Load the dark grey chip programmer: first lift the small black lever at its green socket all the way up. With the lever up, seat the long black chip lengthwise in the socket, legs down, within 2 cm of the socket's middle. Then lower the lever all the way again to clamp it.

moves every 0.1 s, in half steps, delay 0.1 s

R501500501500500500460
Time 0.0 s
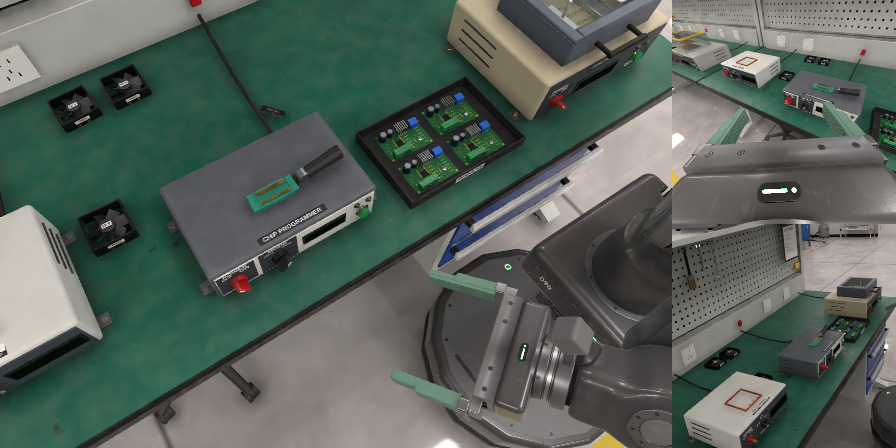C563 R521638283414532540541497591110e604543297

R497502520500502497460
R491508550501506490460
R487514568501504482460
R485518569501498473466
R487518568500492469500
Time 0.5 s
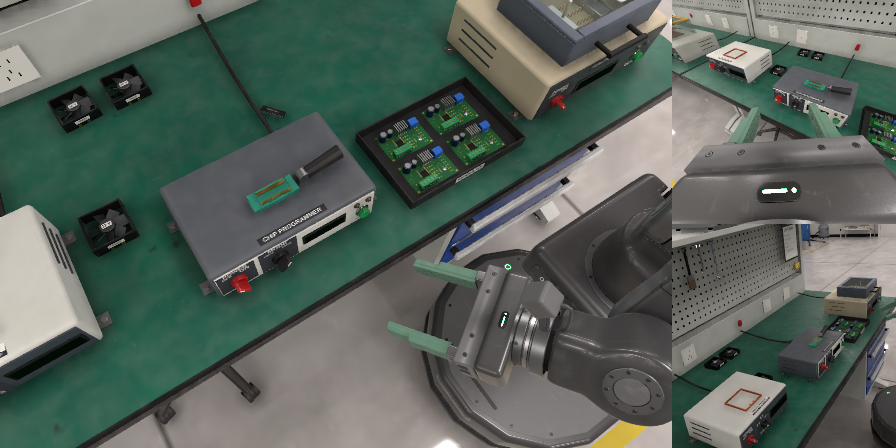C563 R519640294419540542542492590062e604542302

R488520569498488467500
R487522574497484466500
R484524577495482468500
R482524581494480472500
R482524584494478475500
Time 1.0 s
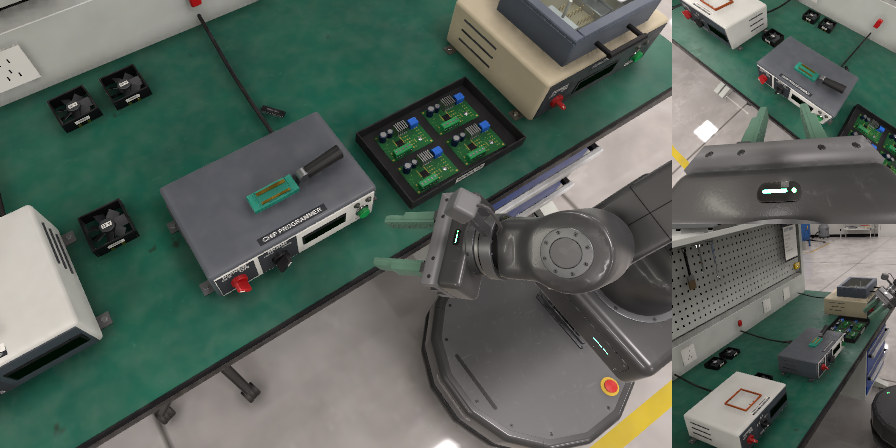C563 R514646314430565530525484595046e611540314

R480524584493474479500
R480526584491472483500
R481526582491470486500
R480522575491470492500
R481522571489470497500
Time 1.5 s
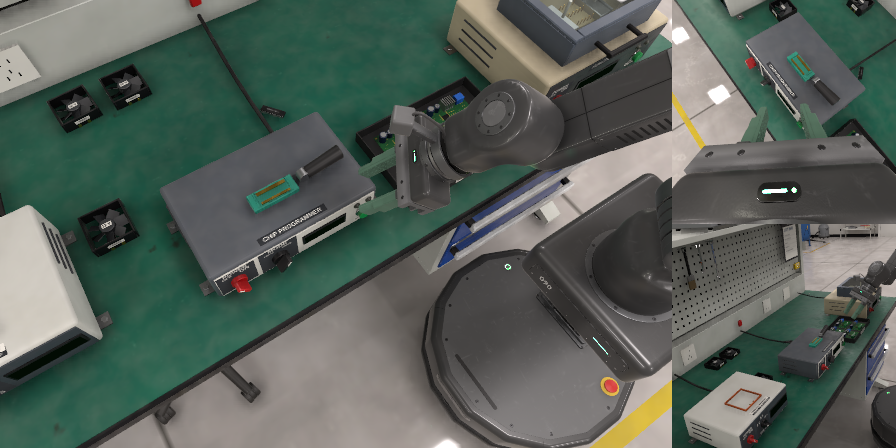C563 R509653337438578507497489599046e607540322

R480522570489468503500
R480520570489468506500
R479518564489468509500
R482518558492468511500
R484518554492470514500
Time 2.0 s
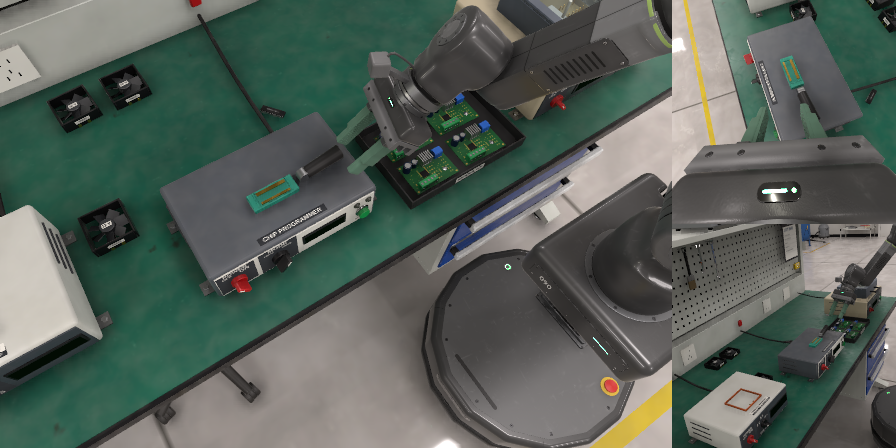C563 R503659355436574479468498595046e593545338

R484518548492472514500
R485516541492476514500
R486516531494482511500
R488520524496488507500
R490516516497494503500
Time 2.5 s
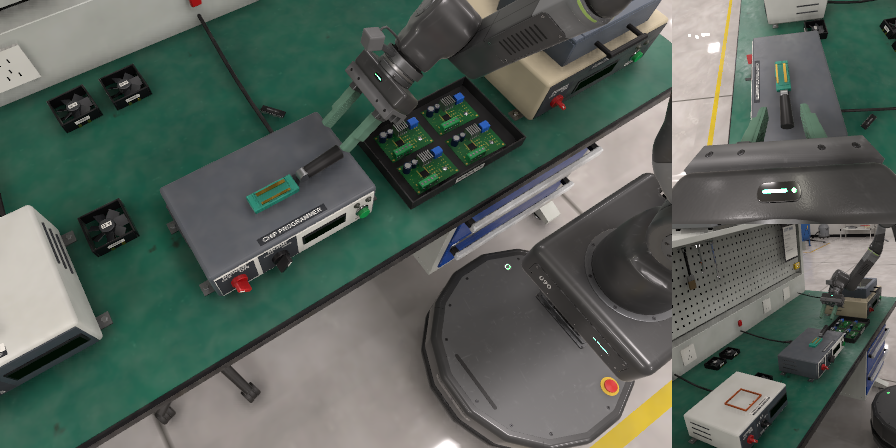C563 R499664367435565460448500585046e582554356

R494508506
R500500500500500500500
hold
R501500499
hold
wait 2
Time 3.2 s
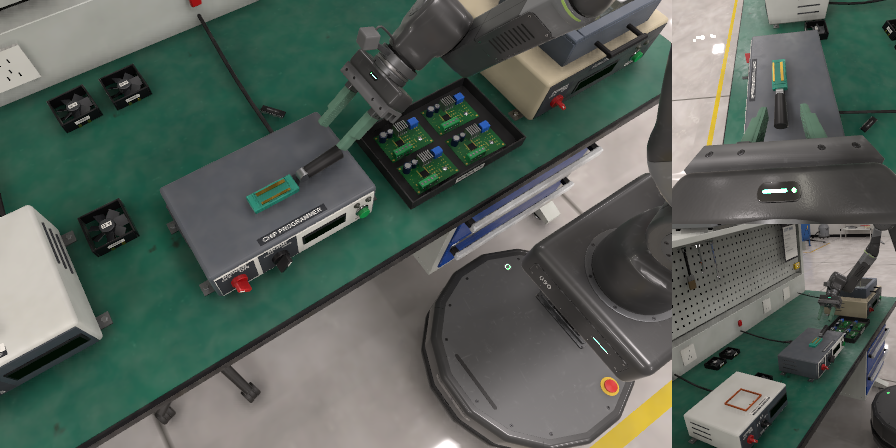C563 R498666369435564458446500584046e580557359

hold
R503498497
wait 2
R500502497500500500494
R504520493
R507538487
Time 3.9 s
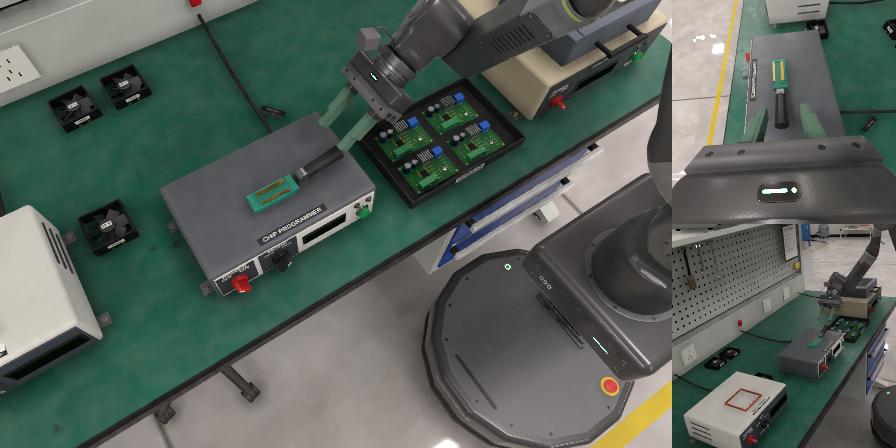C563 R498666368435564458446500584046e580557359

R506540489
R504534493
R503532497
R501530499
R501518499
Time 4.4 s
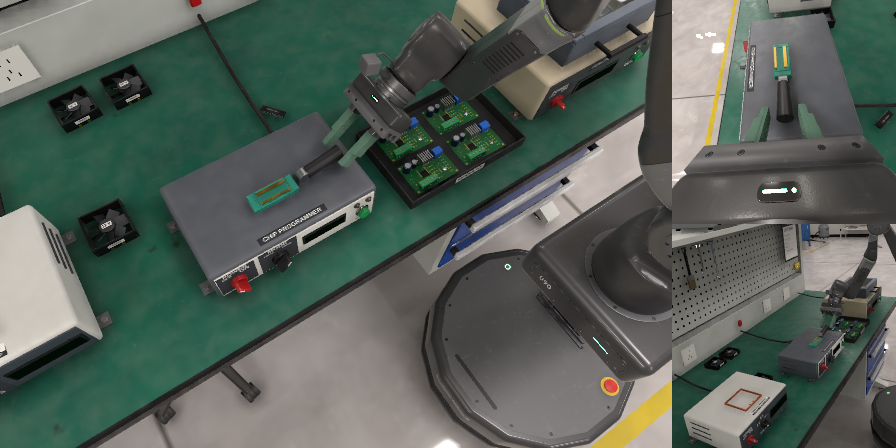C563 R499677367435564458446500584040e574561362

hold
hold
R501498499500500500481
hold
hold
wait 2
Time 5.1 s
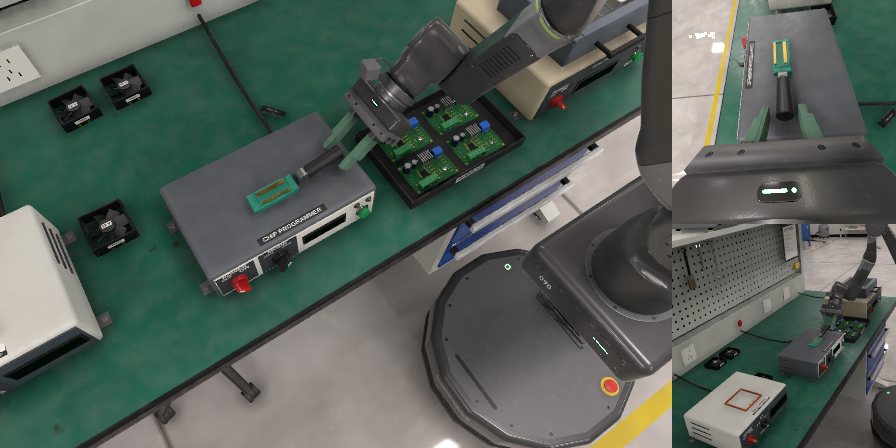C563 R499678366435564458446500584032e573562363

hold
hold
hold
R496480493
R490462490
R483454483
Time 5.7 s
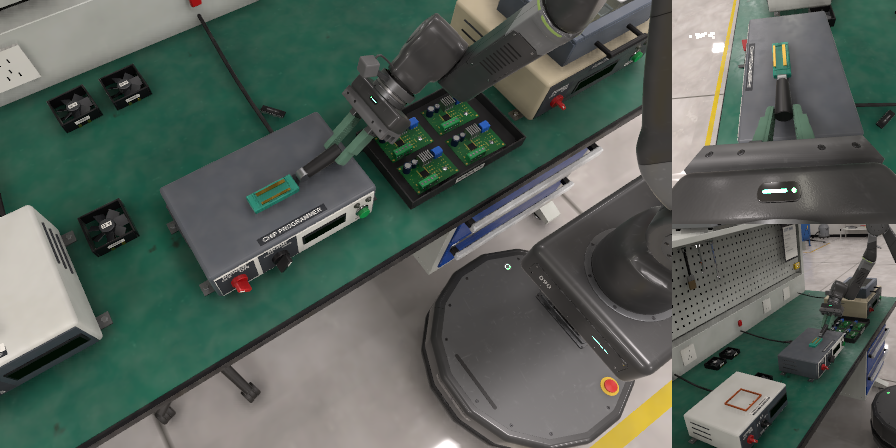C563 R498676366435564458446500584025e573562363

R477458480
R471462478
R467466473
R466474472
R467482473
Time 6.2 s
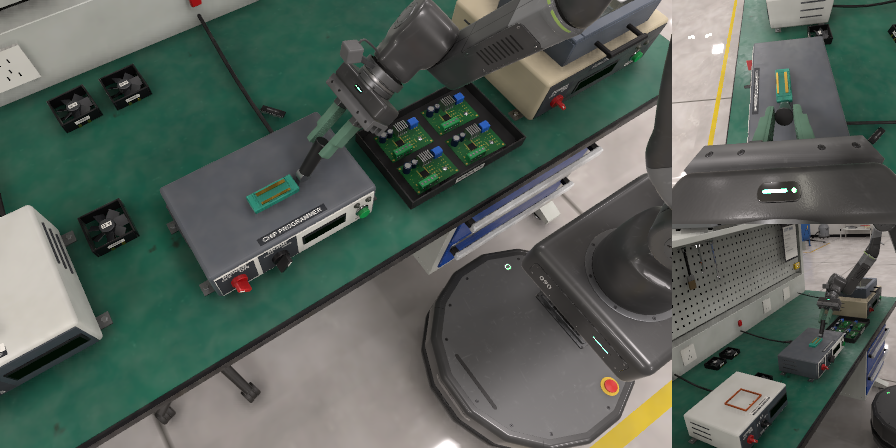C563 R491665362435564459446500584026e576557356

R470490476
R474494478
R477498480
R481500482499500501515
R490502487
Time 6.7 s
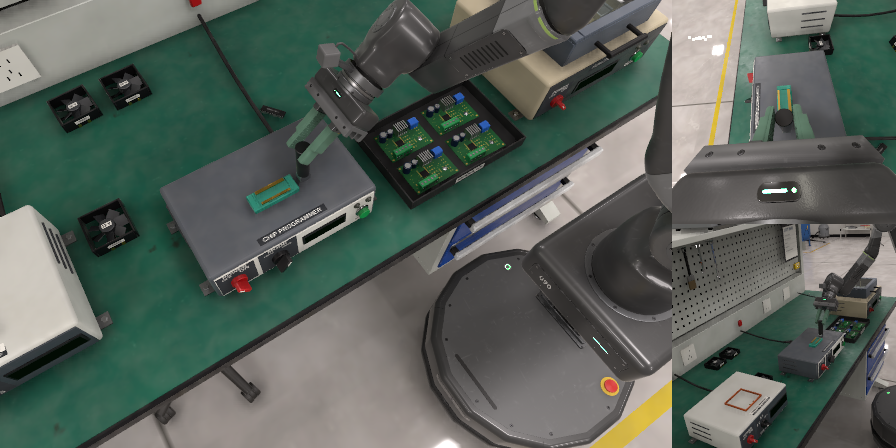C563 R484663357435564459446500584025e574557352

hold
hold
hold
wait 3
R501498501
hold
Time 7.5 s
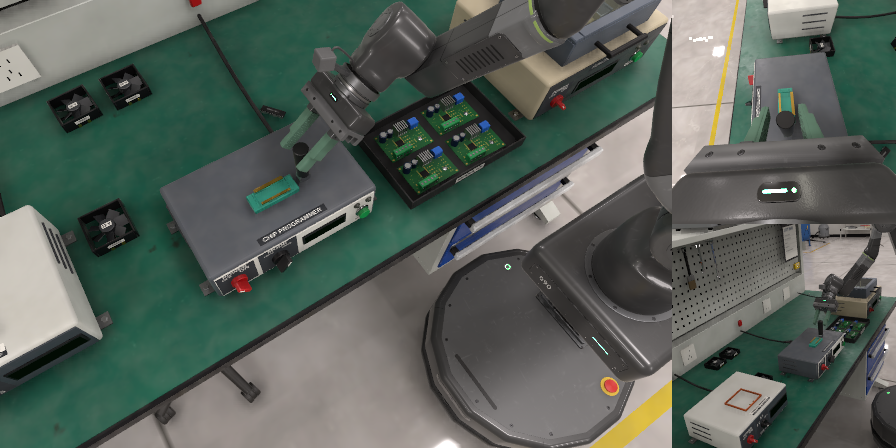C563 R483663356435563458446500584040e572557352

hold
hold
R513468507501496499500
R520440520501492499500
R515442548501486501500
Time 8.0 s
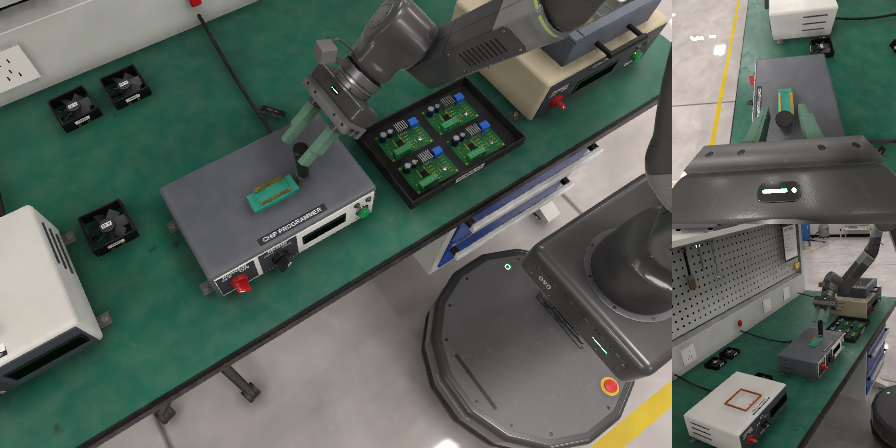C563 R484659357436564457445500583040e574556352

R501468574500478500531
R487506588501474499500
R478534588501474499500
R473548585501476499500
R471554584501476499500
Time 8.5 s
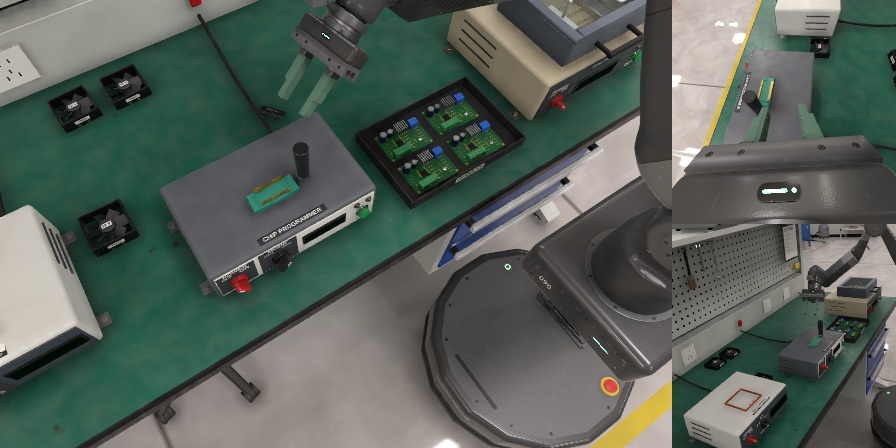C563 R482658378447565446429500570044e573563365

R471556581501476499500
R471558578503476500500
R471560575503476500500
R472562574501476499500
R474560567501478499500
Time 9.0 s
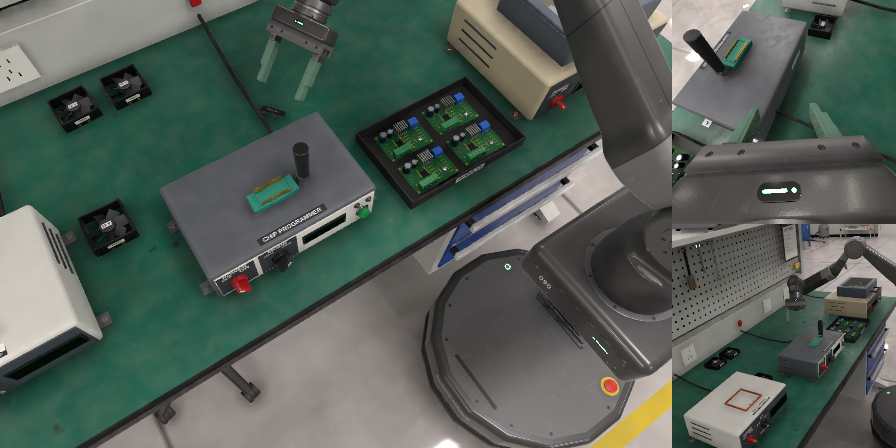C563 R474674401462566436414500552071e561590386

R477556558501480501500
R479552547501482501500
R483552534503486500500
R489548517503490500500
R496538501500494500500
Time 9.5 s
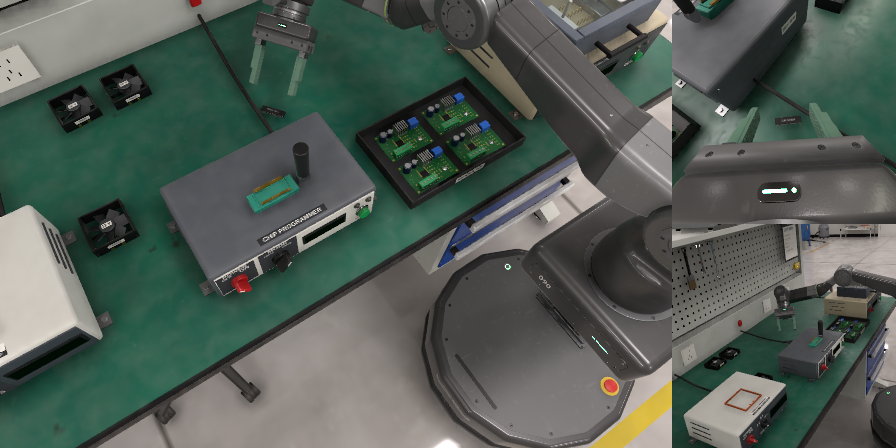C563 R468690414474567431407500536071e552625397

R499522496
R500508497
hold
hold
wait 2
R501498496
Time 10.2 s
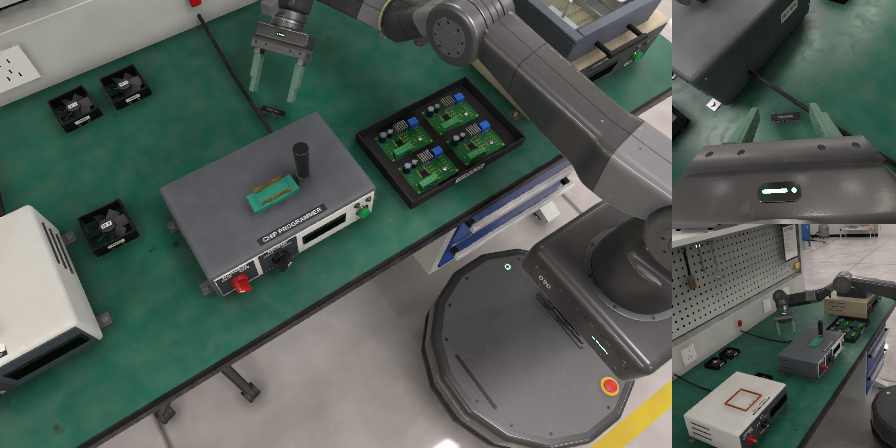C563 R467694414475567430406500534071e551634398

hold
R501498496
hold
hold
R501512496497500503485
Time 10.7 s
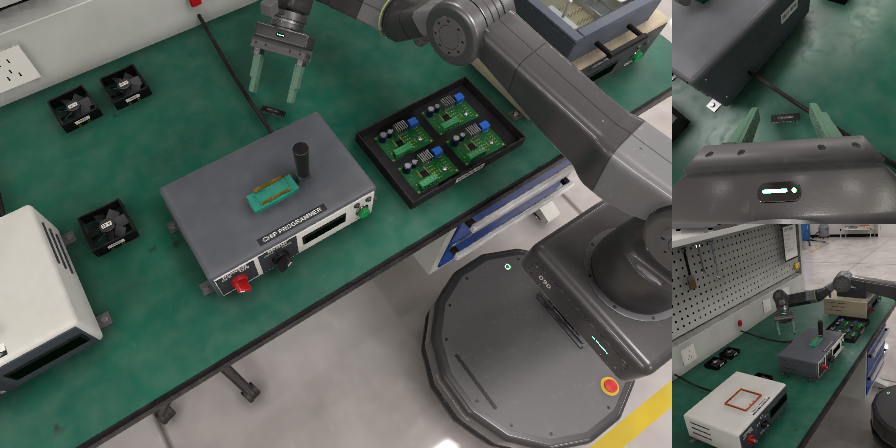C563 R467694414475567430406500534071e551634398

R501526493494500503500
R500526494
R501518496496500501500
R501512496
R501514496
